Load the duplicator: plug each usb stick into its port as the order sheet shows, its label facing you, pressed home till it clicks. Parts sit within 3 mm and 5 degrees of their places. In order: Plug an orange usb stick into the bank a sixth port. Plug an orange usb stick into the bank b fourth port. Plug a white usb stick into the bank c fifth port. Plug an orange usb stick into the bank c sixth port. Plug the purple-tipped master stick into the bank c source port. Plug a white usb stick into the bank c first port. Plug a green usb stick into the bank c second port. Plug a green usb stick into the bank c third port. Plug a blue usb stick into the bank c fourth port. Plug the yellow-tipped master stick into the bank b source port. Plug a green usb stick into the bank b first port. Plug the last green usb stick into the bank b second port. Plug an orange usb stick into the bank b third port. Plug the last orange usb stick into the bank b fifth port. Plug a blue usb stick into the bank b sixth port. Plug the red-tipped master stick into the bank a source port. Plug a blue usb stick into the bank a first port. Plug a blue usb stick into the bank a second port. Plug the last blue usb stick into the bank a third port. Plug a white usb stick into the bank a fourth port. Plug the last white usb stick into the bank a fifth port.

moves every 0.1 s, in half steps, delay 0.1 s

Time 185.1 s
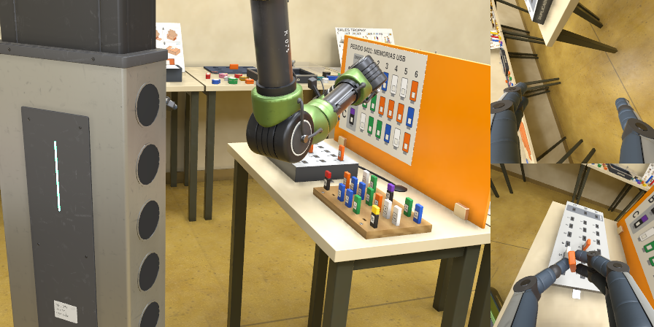C518 R548590602482562576586472543005t500489645i512511646m488511646e520568501 L445601626527569567474572436126t500575645i512426647m488426647e403570522

R496552510489526537500
R499562504
R499562501
R499552499
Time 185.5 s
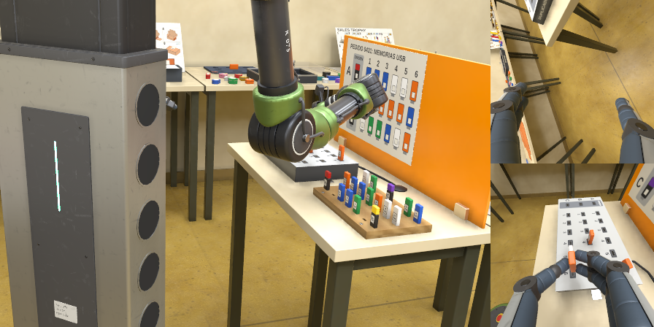C518 R547597604480563575596496529005t500489645i512511646m488511646e520568501 L445601626527569567474572436126t500575645i512426647m488426647e403570522

R499538499
R499522499
R499510499
R499504499500500500500
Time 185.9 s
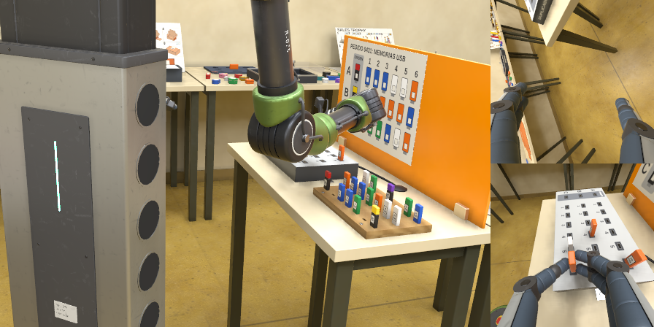C518 R547604604480563575596497528005t500489645i512511646m488511646e520568501 L445601626527569567474572436126t500575645i512426647m488426647e403570522

hold
hold
hold
R497506500499498501500t500508497i500492497m500491496
R496514504496496501500t500516492i500486494m500484492
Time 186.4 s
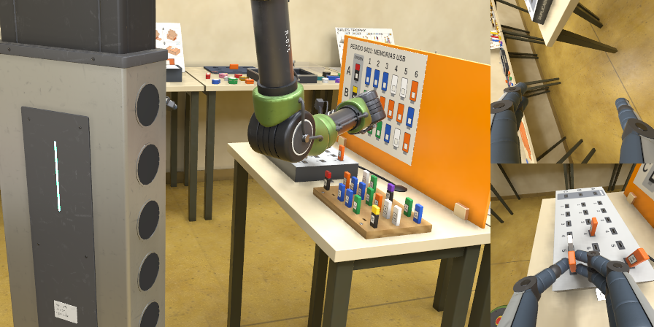C518 R547605604480563575596497528005t500489645i512511646m488511646e520568501 L445601626527569567474572436126t500575645i512426647m488426647e403570522

R496518504t500523487i500481491m500479489
R497516503i500481491
R499516499500498500500
R499516499
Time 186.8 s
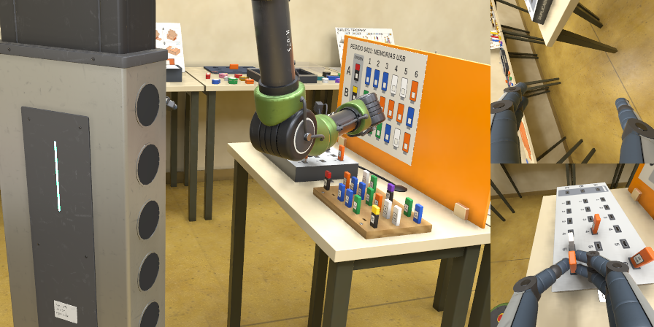C518 R547607605478564573595499530003t500491644i512511646m488510645e521568502 L445601626527569567474572436126t500575645i512426647m488426647e403570522

R499518499
R499524499
R497524497
hold
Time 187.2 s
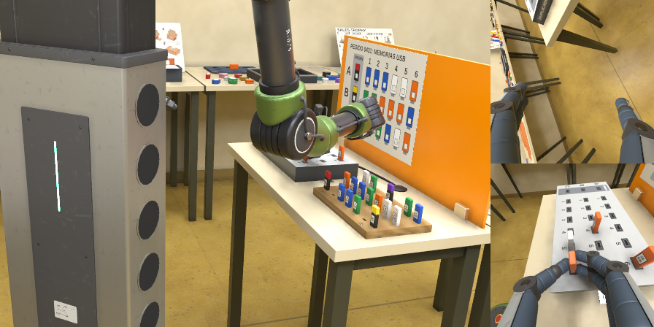C518 R547609605478564574595498530003t500491644i512511646m488510645e522567503 L445601626527569567474572436126t500575645i512426647m488426647e403570522

R499510496
R500496497
R499494496
hold
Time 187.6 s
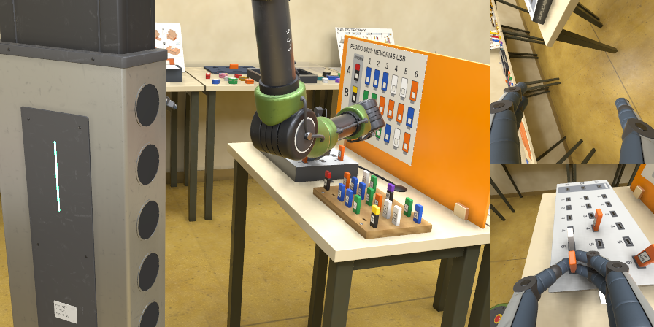C518 R547610605478564574595498530003t500491644i512510646m488510645e522567503 L445601626527569567474572436126t500575645i512426647m488426647e403570522

hold
hold
Rt500516492i500485493m500484492
R499498499t500506498i500495498m500494498
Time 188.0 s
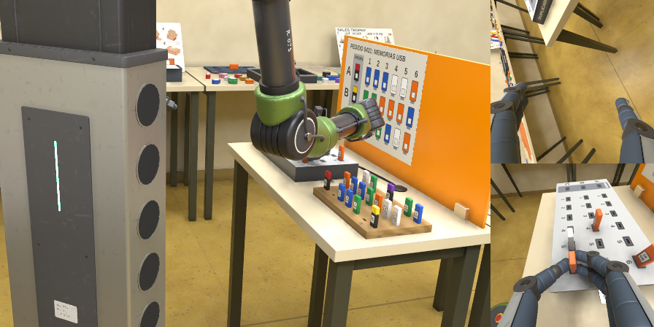C518 R547610605478564573595498530003t500491644i512510646m488511646e521567503 L445601626527569567474572436126t500575645i512426647m488426647e403570522

Rt500499500i500501500m500501500
R499494499t500498500i500502500m500502500
R499482499t500497500i500503500m500503500
R499466499i500503500
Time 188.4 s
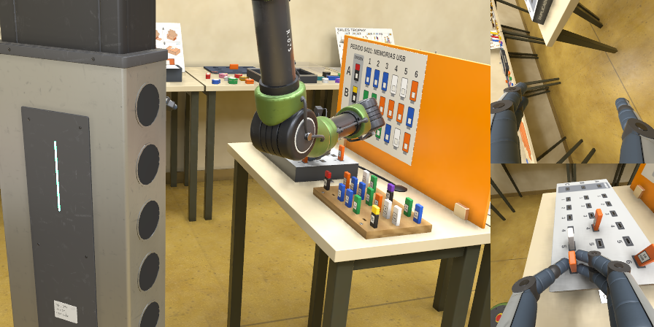C518 R547610605478564573595499530008t500488644i512513646m488513646e522567503 L445601626527569567474572436126t500575645i512426647m488426647e403570522

R499444499t500498500
R501424496504502499500t500497500i500502500m500502500
R511410491514512497500t500497500
R524404484530526496500t500497501i500501500
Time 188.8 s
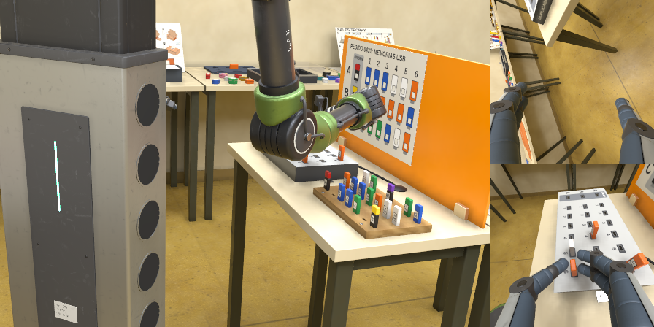C518 R547601605478564574595498530013t500485644i512516646m488515646e521568502 L445601626527569567474572436126t500575645i512426647m488426647e403570522

R541394473548542494500i500501500m500501500
R556384463561556492500t500498501
R569376450566566492500
R576372443566570492500
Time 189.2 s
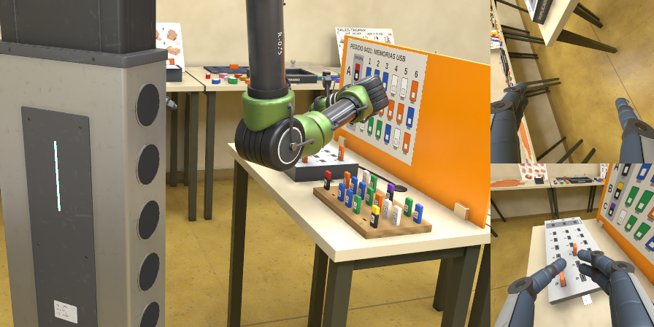C518 R554584602499544590599490506017t500482645i512516646m488516646e514570493 L445601626527569567474572436126t500575645i512426647m488426647e403570522

R579374437564570492500
R583376433561570492500
R584380426557568494500
R586384419554570494500
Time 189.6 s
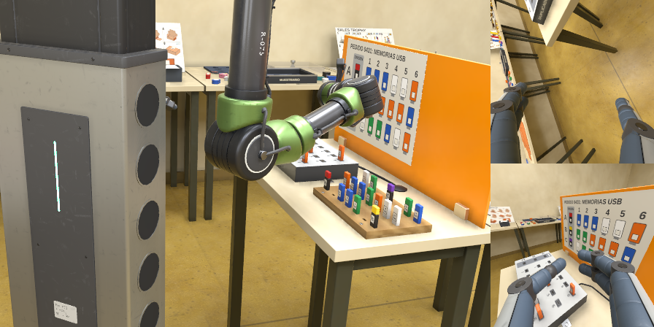C518 R567563592535512593594491466017t500482646i512517646m488516646e501570480 L445601626527569567474572436126t500575645i512426647m488426647e403570522

R586390410549570495500
R586398405548570497500
R584406398545570500500
R584414392544570501500
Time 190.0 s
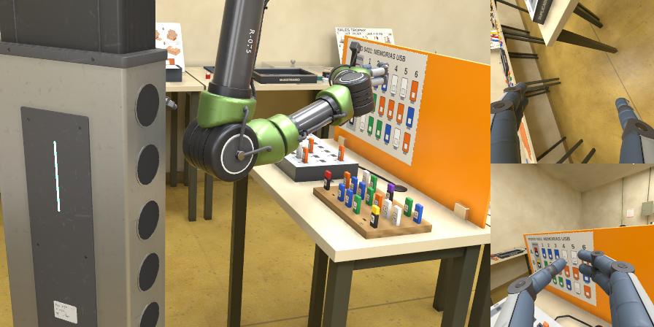C518 R582545579566488574575503434017t500482646i512517646m488516646e492568473 L445601626527569567474572436126t500575645i512426647m488426647e403570522

R584422383540572505500
R582430376538574507500
R580444368534574511500
R577454362533576515500
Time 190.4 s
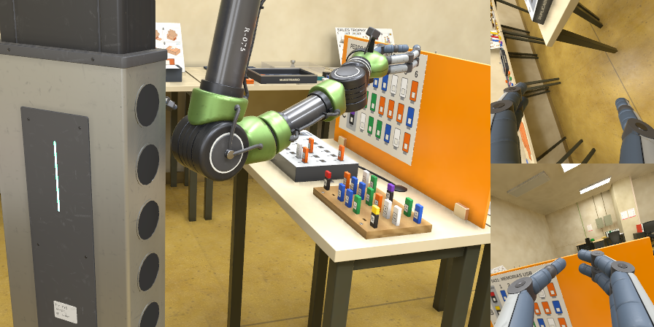C518 R595532560589477540545522413017t500482646i512517646m488516646e488567470 L445601626527569567474572436126t500575645i512426647m488426647e403570522

R575468358531578520500
R572482355530580524500
R567496352527580529500
R561510350524580535500
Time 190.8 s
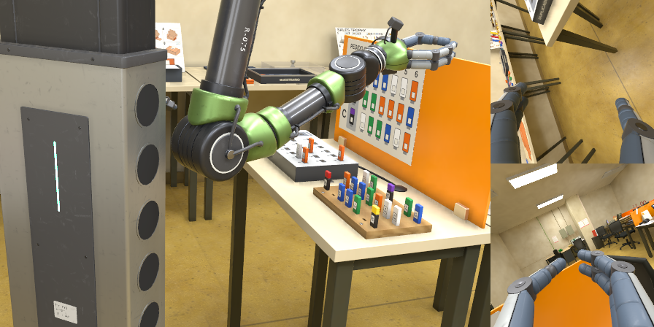C518 R608528537599484498504539408017t500482646i512517646m488516646e488567470 L445601626527569567474572436126t500575645i512426647m488426647e403570522

R555526350523582542500
R551540351522582549500
R544554355520580556500
R538564361520578562500
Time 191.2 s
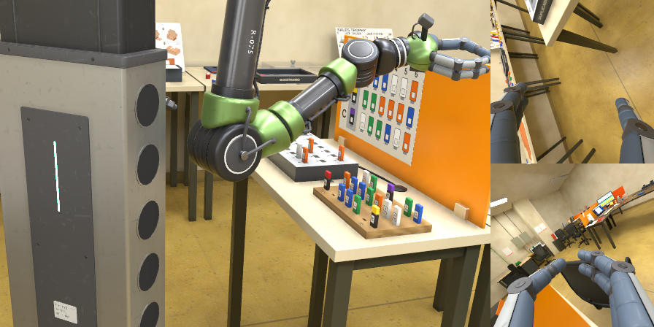C518 R617532512589508455457546422017t500482646i512517646m488516646e494569475 L445601626527569567474572436126t500575645i512426647m488426647e403570522

R533572370518574568500
R527574378518570571500
R523572394515562571500
R518564408515552568500
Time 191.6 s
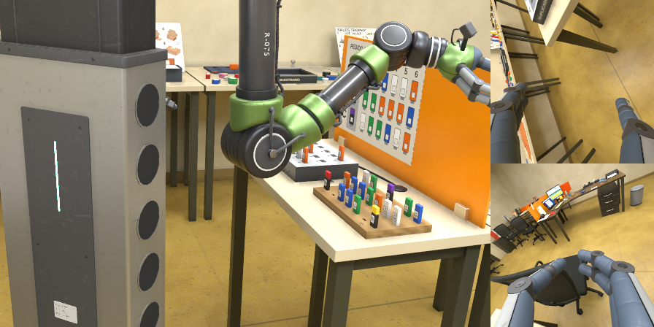C518 R621544491557540428418530452017t500482646i512517646m488516646e508570485 L445601626527569567474572436126t500575645i512426647m488426647e403570522

R512554425512542562500
R509544439512534554500
R507534453509526545500
R504526465507520535500
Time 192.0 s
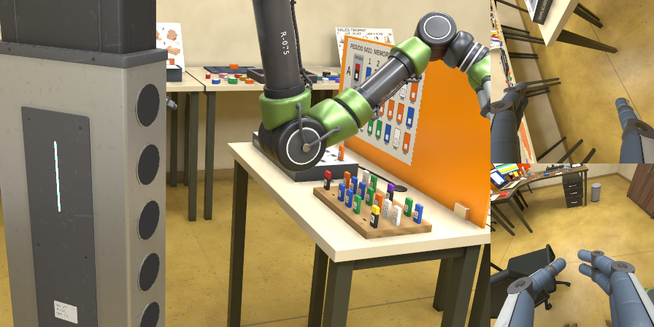C518 R623553479522558422403502474017t500482646i512517646m488516646e524568492 L445601626527569567474572436126t500575645i512426647m488426647e403570522

R501516476504512524500
hold
hold
hold
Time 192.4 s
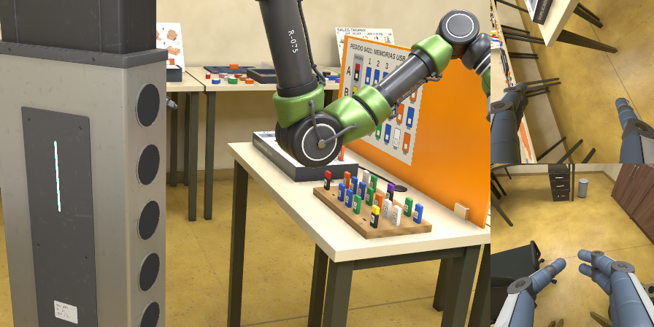C518 R623556475509562422402490481017t500482646i512517646m488516646e532567493 L445601626527569567474572436126t500575645i512426647m488426647e403570522

hold
hold
B504504500
B510511500
B518520500
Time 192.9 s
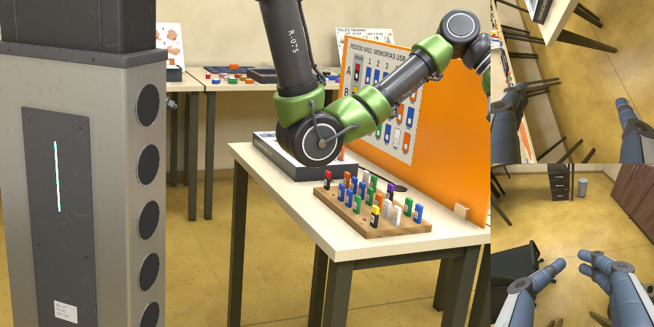C518 R623557475509562422402490481017t500482646i512517646m488516646e532566494 L445601626527569567474572436126t500575645i512426647m488426647e403570523

B525528500
B531535500
B536540499
B540544499
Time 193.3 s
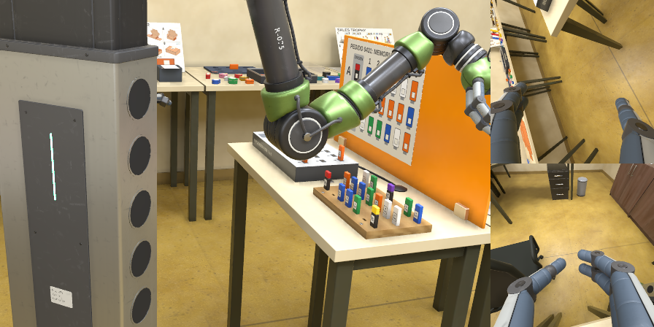C518 R616556489509562422402490481017t500482646i512517646m488516646e525567507 L438601639527569567474572436126t500575645i512426647m488426647e396570536

B543548499
B544550500
B545551500
B545550500
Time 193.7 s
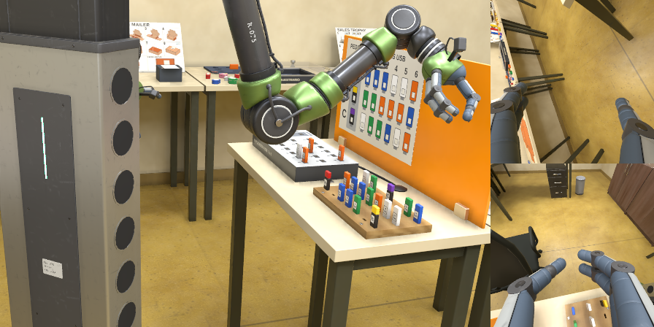C518 R605556513509562422402490481017t500482646i512517646m488516646e513566531 L427601664527569567474572436126t500575645i512426647m488426647e384570560

B543547499
B539543499
B535539500
B530533500
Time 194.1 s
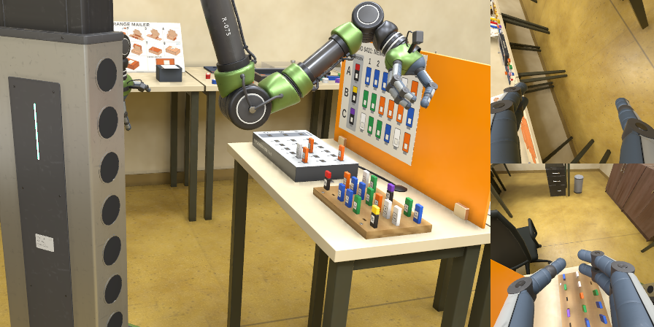C518 R592556538509562422402490481017t500482646i512517646m488516646e501566555 L415601689527569567474572436126t500575645i512426647m488426647e372570585

B523526500
B516519499
B509511500
hold
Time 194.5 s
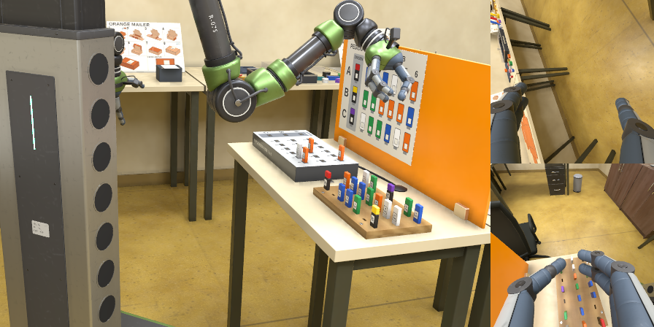C518 R585556552509562422402490481017t500482646i512517646m488516646e494567569 L408601703528569566474572436126t500575645i512426647m488426647e365570599

hold
hold
hold
hold
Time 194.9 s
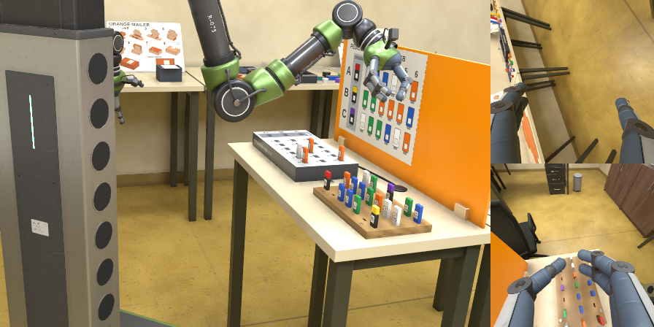C518 R585556552508562422402490481017t500482646i512517646m488516646e494567571 L407601703527569567474572436126t500575645i512426647m488426647e365570600

hold
hold
R497498497
hold
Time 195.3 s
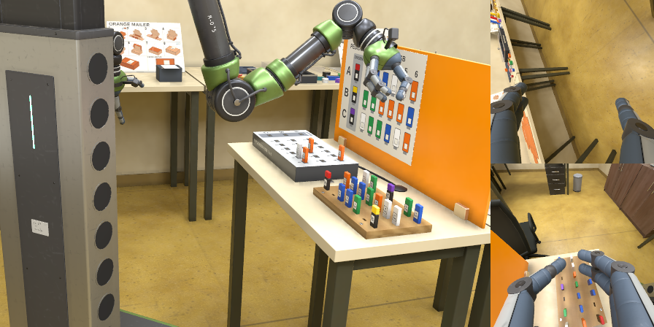C518 R585556553509562422402490481017t500482646i512517646m488516646e494566571 L407601704527569567474572436126t500575645i512426647m488426647e365570600

hold
hold
hold
R499504499 L499504499
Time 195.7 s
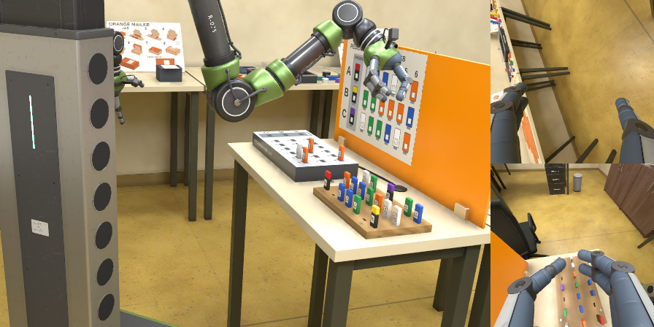C518 R585556553508562422402490481017t500482646i512517646m488516646e494566571 L407601704527569567474572436126t500575645i512426647m488426647e365570600

R499514499e500516500 L499516499e500516500
R497530497e500532500 L499530499e500532500
R497546497e500548500 L499546499e500548500
R497558500e497556500 L499558499e500554500
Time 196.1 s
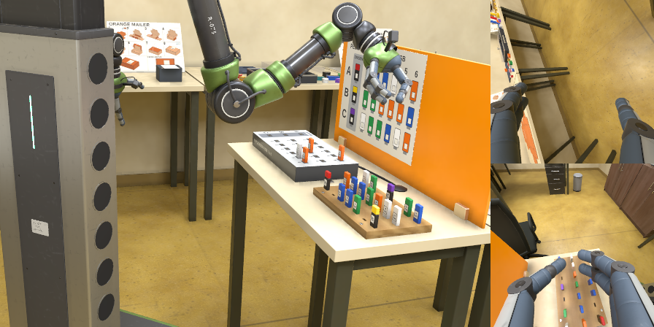C518 R585558553509562422402490481017t500482646i512517646m488516646e494568571 L407603704527569567474572436126t500575645i512426647m488426647e365572600

R497564500e496558499 L497566500e499556499
R497562500e497558500 L499564499e499556499
R499558499e499556499 L499560499e500556500
R499556499e500556500 L499556499e500556500
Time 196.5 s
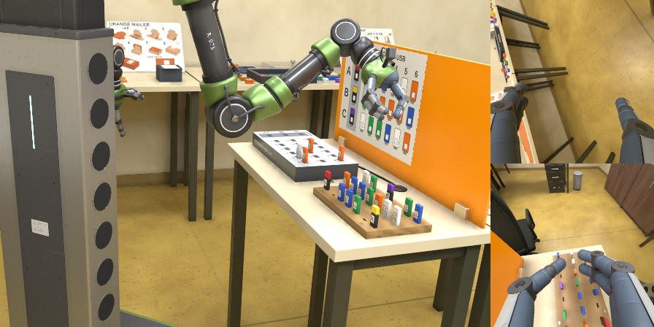C518 R585568553508562422402490481017t500482646i512517646m488516646e493577570 L407613704527569567474572436126t500575645i512426647m488426647e365581600

R499556499e500556500 L499556499e500556500
R499556499e500556500 L497556500e500556500
R499552499e501556501 L497552500e500556500
R497552497e501556501 L497552500e501556501
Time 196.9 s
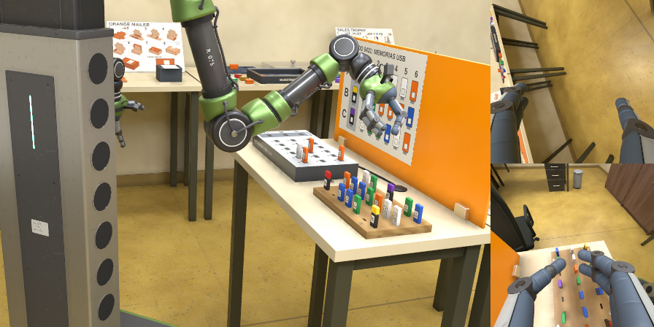C518 R585578553509562422402490481017t500482646i512517646m488516646e493586570 L407622704527569567474572436126t500575645i512426647m488426647e365589600

R497554497e500556500 L499554499e500556500
R499552499e500556500 L499554499e500556500
R499552499e501556501 L499554499e500556500
R497554500e501556501 L499554499e500556500
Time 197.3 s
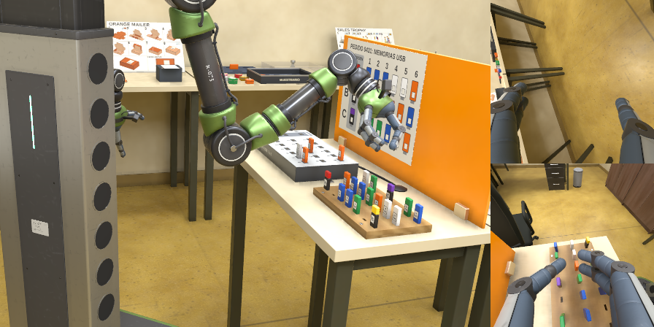C518 R585586552508562422402490481017t500482646i512517646m488516646e493595570 L407631704527569567474572436126t500575645i512426647m488426647e365598600

R497554500e501556501 L499554499e500556500
R497548500e504556501 L499548499e501556501
R499536499e507548501 L499536499e501550504
R499520499e507532501 L499522499e501534504
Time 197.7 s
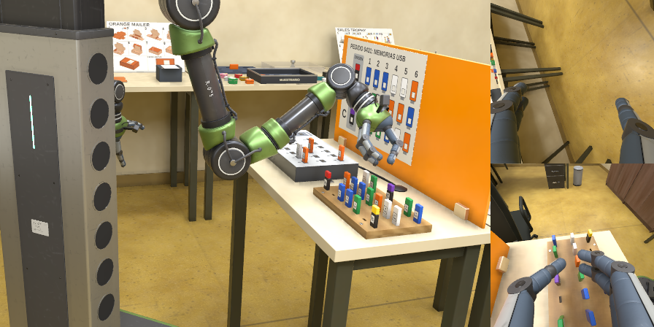C518 R585595553508562422402490481017t500482646i512517646m488516646e493604570 L407640704527569567474572436126t500575645i512426647m488426647e365607600

hold
hold
hold
hold
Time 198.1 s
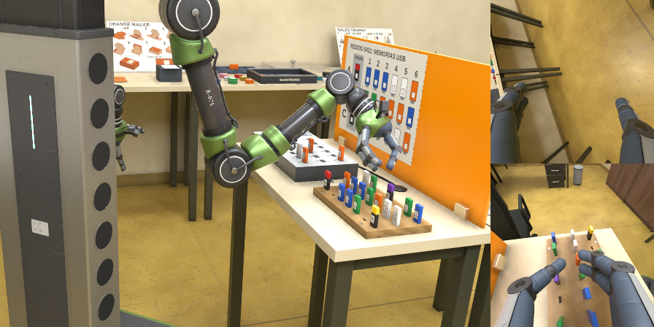C518 R585597553509562422402490481017t500482646i512517646m488516646e494608571 L407642704527569567474572436126t500575645i512426647m488426647e365612600

R506494503
R516492507
R531508514
R540534517
R535558515
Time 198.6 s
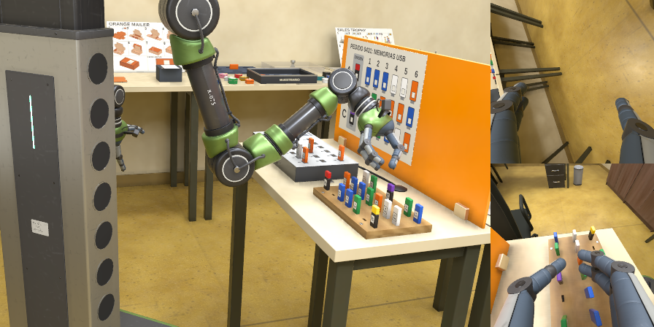C518 R587597554508562422402490481017t500482646i512517646m488516646e496607571 L407643704527569567474572436126t500575645i512426647m488426647e365612600

R521572510
R510572504
R501564501
R500550500
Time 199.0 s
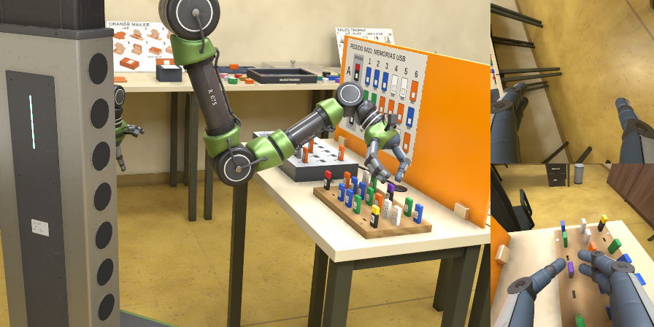C518 R592607556508562422402489482017t500482646i512517646m488516646e496607572 L407643704527569567474572436126t500575645i512426647m488426647e365612600

R497536500
R499522499
hold
hold
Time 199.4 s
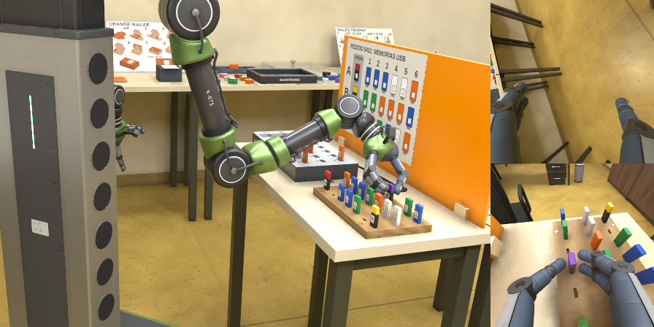C518 R592614556508562422402490481017t500482646i512517646m488516646e493608571 L407643704527569567474572436126t500575645i512426647m488426647e365612600

Rt500501500m500501500
Rt500504499i500498500m500498500
Rt500502500i500499500m500499500
Rt500504498i500497499m500497499
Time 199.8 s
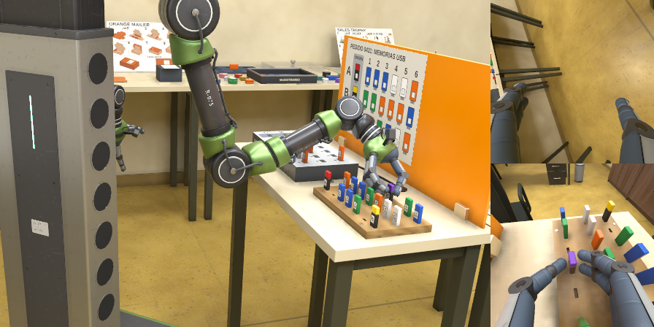C518 R592615556508562422402490481015t500484645i512516646m488516646e493608571 L407643704527569567474572436126t500575645i512426647m488426647e365612600

Rt500499500i500499500m500500501
Rm500500501
Rt500498501i500501501
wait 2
R497500500
Rt500504500i500495500m500495500
Rt500505500m500494500
R499500499t500505500i500495500
